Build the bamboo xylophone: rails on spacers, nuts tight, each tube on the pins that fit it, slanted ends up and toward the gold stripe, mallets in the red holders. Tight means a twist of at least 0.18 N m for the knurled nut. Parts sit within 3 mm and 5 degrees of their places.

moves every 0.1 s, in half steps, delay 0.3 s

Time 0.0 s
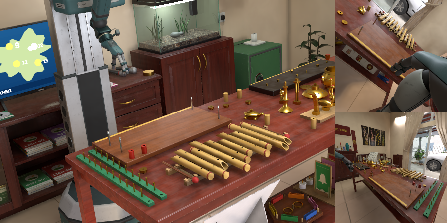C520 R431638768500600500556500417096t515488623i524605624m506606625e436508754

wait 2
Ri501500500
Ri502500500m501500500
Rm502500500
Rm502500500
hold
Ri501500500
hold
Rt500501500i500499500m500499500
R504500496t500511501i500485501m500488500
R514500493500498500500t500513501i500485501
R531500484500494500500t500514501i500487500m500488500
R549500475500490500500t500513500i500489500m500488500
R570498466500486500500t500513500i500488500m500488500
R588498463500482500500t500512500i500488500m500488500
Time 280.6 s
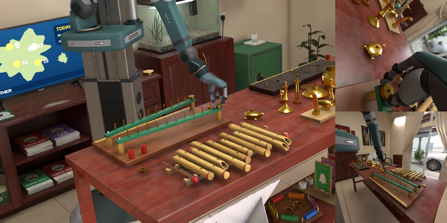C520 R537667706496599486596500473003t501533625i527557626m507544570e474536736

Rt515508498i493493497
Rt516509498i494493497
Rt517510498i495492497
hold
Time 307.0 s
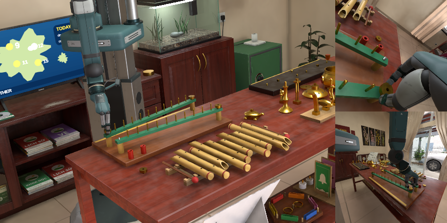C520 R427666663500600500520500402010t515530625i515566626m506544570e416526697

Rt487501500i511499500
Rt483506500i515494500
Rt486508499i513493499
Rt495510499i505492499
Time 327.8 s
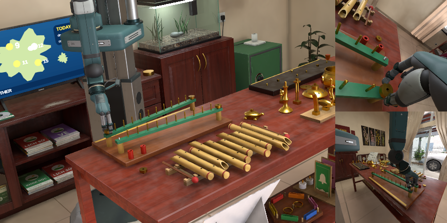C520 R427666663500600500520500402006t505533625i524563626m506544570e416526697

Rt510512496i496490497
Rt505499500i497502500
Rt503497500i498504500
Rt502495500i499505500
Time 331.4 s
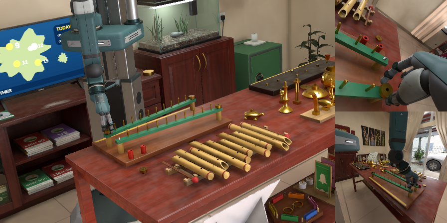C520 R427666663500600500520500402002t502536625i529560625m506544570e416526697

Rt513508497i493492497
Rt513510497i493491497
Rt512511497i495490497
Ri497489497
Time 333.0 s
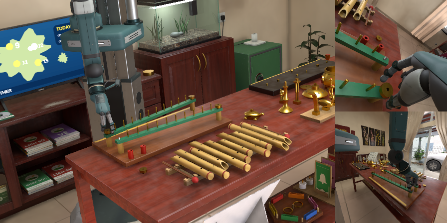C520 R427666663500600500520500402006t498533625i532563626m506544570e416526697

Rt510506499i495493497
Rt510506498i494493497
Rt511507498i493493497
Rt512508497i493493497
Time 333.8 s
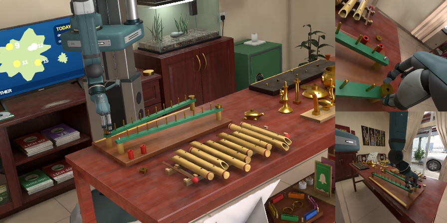C520 R427667663500600500520500402009t510531625i520565626m506544570e416526697

Rt502497500i498503500
Rt502495500i499505500
Rt499496500i501504500
Rt492499500i507502500
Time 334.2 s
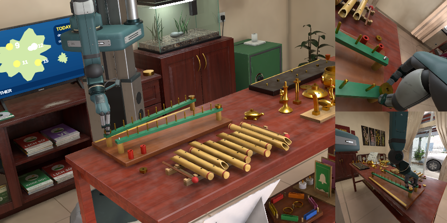C520 R427667663500600500520500402013t515528625i515567626m506544570e416526697

Rt485503500i513497500
Rt483508500i515493500
Rt489509499i510492499
Rt499510499i502491499
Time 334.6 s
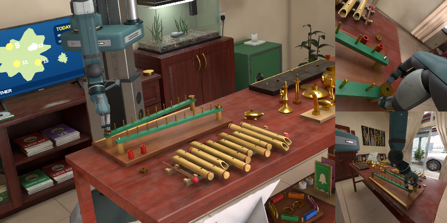C520 R427667663500600500520500402017t508526625i522570626m506544570e416526697

Rt507511499i495489498
Rt510512499i493488497
Rt510506500i495492498
Ri495493498
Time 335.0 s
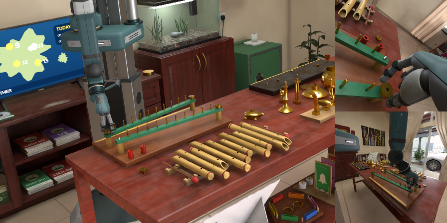C520 R427667663500600500520500402002t499535624i531561625m506544570e416526697

Rt511506499i495493497
Rt511506498i494493497
Rt512507498i493493497
Rt512508497i493492497
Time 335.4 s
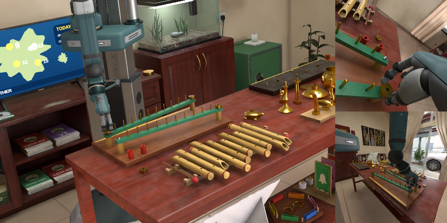C520 R427666663500600500520500402002t503535625i527561626m506544570e416526697

Rt512509497i493491497
Rt511511497
hold
Rt504499500i498502500
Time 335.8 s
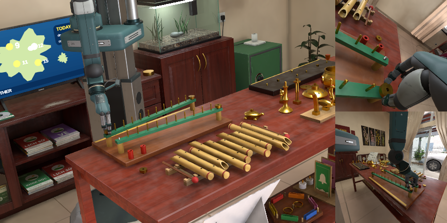C520 R427667663500600500520500402010t510530625i519565626m506544570e416526697

Rt503496500i499505500
Rt502495500i499505500
R500500500t495497500i504503500
Rt487501500i511499500
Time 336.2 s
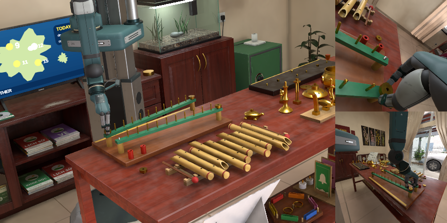C520 R427667663500600500520500402012t515529625i515567626m506544570e416526697

Rt483506500i515494500
Rt486508499i513492500
Rt495510499i505491499
Rt505511499i498490498
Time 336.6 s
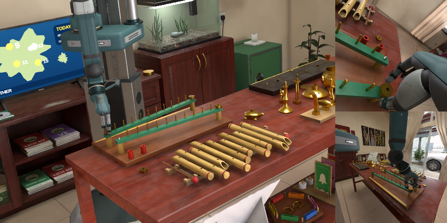C520 R427667663500600500520500402015t504527626i525569626m506544570e416526697

Rt510512499i494488497
Rt510507500i494491498
Rt510506500
Rt510506499i494493497
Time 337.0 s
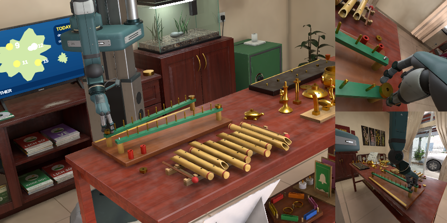C520 R427667663500600500520500402001t501536625i530560625m506544570e416526697

Rt511507498i494493497
Rt512507497i493493496
Rt512508497i493492497
Rt512509497i493491497
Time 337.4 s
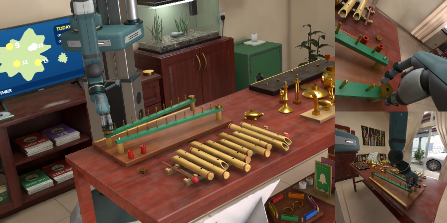C520 R427667663500600500520500402005t503534625i526562626m506544570e416526697

Rt512511497i495490497
Ri497489497
Rt505500500i497501500
Rt504497500i499503500
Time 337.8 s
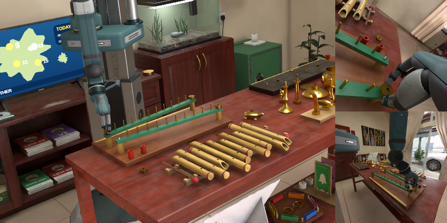C520 R427667663500600500520500402011t510529625i518566626m506544570e416526697

Rt502496500i499504500
Rt498497499i502503499
Rt490500499i508500499
Rt484504500i514496500
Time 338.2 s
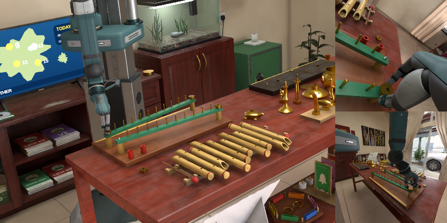C520 R427667663500600500520500402016t516526625i515569626m506544570e416526697

Rt484508500i515493500
Rt492509500i509492500
Rt501511499i500491499
Rt508512499i494489498
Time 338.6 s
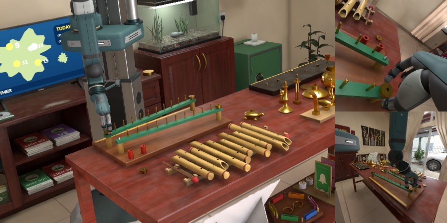C520 R427667663500600500520500402013t501528625i528567626m506544570e416526697

Rt509511499i493489497
Rt510506500i495492498
Rt510506499
Rt511506499i494493497
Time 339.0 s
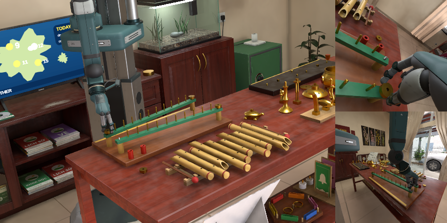C520 R427667663500600500520500402001t500537624i529560625m506544570e416526697

Rt512507498i494493497
Rt512507497i493492496
Rt512509497i493491497
Rt512510497i494490497
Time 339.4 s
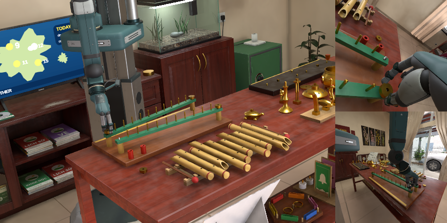C520 R427667663500600500520500402006t505533625i525563626m506544570e416526697

Ri496490497
Rt508512496
Rt503498500i498503500
Rt502495500i499505500
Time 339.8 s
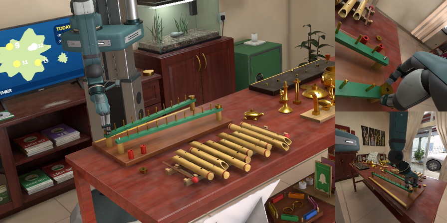C520 R427667663500600500520500402010t513530625i516566626m506544570e416526697

Rt500495500i500505500
Rt494497500i506502500
Rt486502500i512498500
Rt483507500i515494500
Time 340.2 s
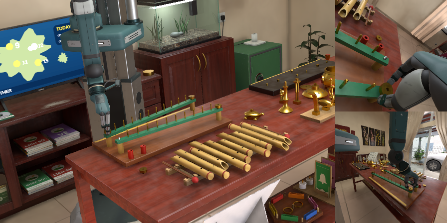C520 R427667663500600500520500402016t516526625i515570626m506544570e416526697

Rt488509499i511492499
Rt497510499i504491499
Rt506511499i497489498
Rt509512499i493488497
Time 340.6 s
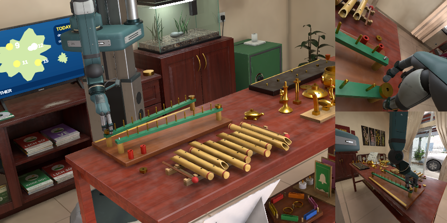C520 R427667663500600500520500402010t499530625i530565626m506544570e416526697

Rt510506500i494492498
Ri495493498
Rt510505499i495493498
Rt511506498i494493497
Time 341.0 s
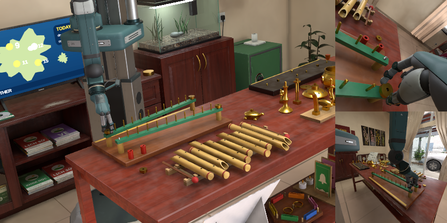C520 R427667663500600500520500402000t501537625i528560625m506544570e416526697

Rt512507498i493493497
Rt512508497i493492496
Rt512510497i494491497
Rt511511497i495490497
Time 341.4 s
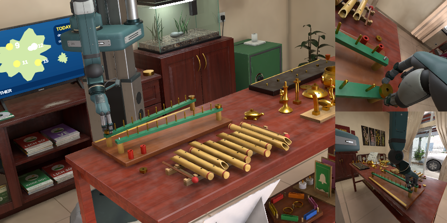C520 R427667663500600500520500402005t504533625i525562626m506544570e416526697

Rt510512496
Rt505499500i497502500
Rt503496500i498504500
Rt502495500i499505500
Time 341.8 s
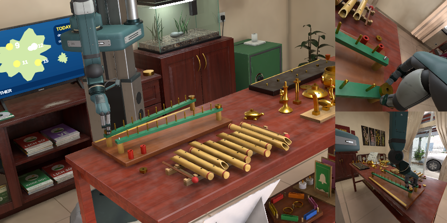C520 R427667663500600500520500402010t513530625i516566626m506544570e416526697

Rt496496500i503503500
Rt489500500i510500500
Rt484505500i515495500
Rt485508500i514493500
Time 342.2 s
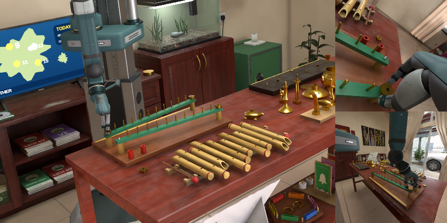C520 R427667663500600500520500402016t516526625i515570626m506544570e416526697

Rt493509499i507492499
Rt503511499i499490498
Rt509513499i494488497
Rt511508500i494491498
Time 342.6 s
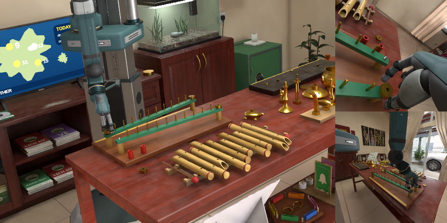C520 R427667663500600500520500402010t499530625i531565626m506544570e416526697

hold
Rt510506499i495493497
Rt510506498i494493497
Rt511506498i493493497
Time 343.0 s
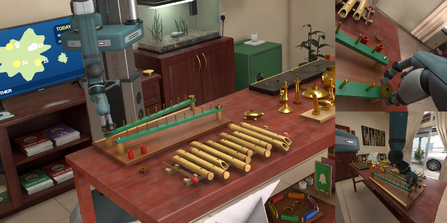C520 R427667663500600500520500402002t502536625i528560626m506544570e416526697

Rt513507498i493493497
Rt513508497i493492497
Rt513510497i494491497
Rt512511497
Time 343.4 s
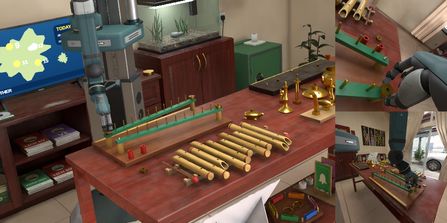C520 R427667663500600500520500402006t504533624i524563626m506544570e416526697

R498500500500502500500t508499500i497502500
Rt506497500i497504500
Rt505495500i498506500
R498500500t500496500i501504500
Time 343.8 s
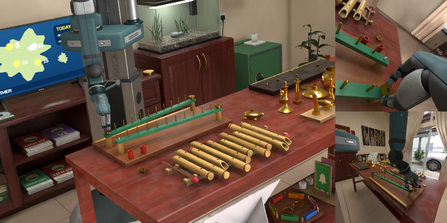C520 R427667663500600500520500402011t512530625i516566626m506544570e416526697

Rt492499500i507501500
Rt485503500i513496500
Rt483508500i515493500
Rt489509500i510492500
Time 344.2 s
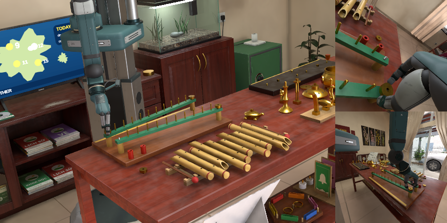C520 R427667663500600500519500402018t515525625i516571626m506544570e416526697

Rt499510499i502491499
R500500500500500500500t507512499i495489498
Rt510512499i493488497
Rt510506500i495492498
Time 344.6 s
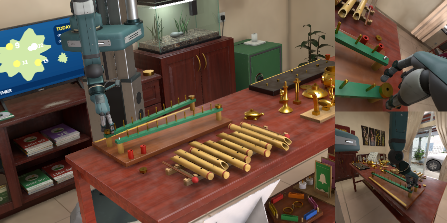C520 R427667663500600500519500402005t498534625i531562626m506544570e416526697

Ri495493497
Rt511505499i495493497
Rt512506498i494494497
Rt514506498i493494497
Rt515507498i493493497
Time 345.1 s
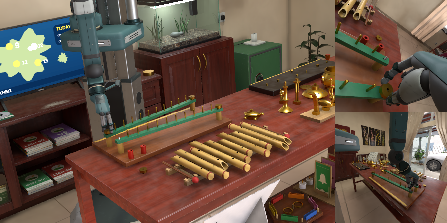C520 R427667663500600500519500402001t501536625i527560625m506544570e416526697

Rt515508498i493492497
Rt515509497
Rt515510497
Rt510508498i498492498
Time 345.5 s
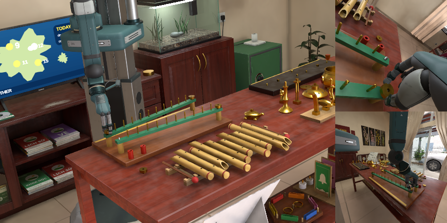C520 R427667663500600500520500402006t503533624i522563625m506544570e417526697

Rt510501500i498500500
Rt509495501i497506500
Ri498506500
Rt503497500
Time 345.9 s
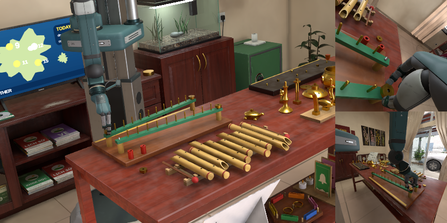C520 R428667663500600500520500402010t508530624i516565626m506544570e417526697

Rt500498500
Rt499499500i501500500
Rt500501500i500499500
Rt500499500m500500502
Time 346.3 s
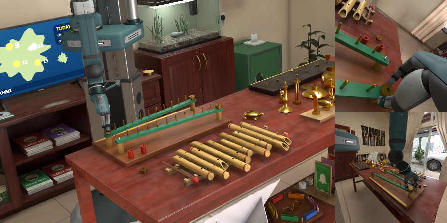C520 R427667663500600500519500402018t516525625i514571626m506544570e416526697

Rt499499500i500499500m500499504
Rm500499504
Rt499498500m500500502
R500500500500496502500m500500501
R500500500500492506500t500499500m500500501
R502500500497486510500
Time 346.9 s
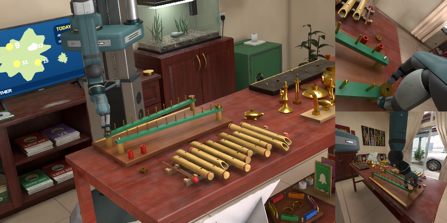C520 R427667663500600500519500402018t515524625i515571626m506543573e416526697

R504502498495482512500
R504502498495480514500
R504502498497480514500
R502500500497486510500
